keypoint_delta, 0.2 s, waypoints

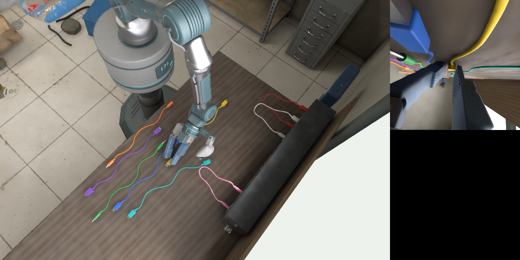R -76 1047 299, -50 53 -69, 74 -14 -65, 22. Base. Camera 1067, 1 92 38, 100 -1 0

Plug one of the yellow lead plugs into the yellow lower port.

R500505501499499498499499498 B500501500
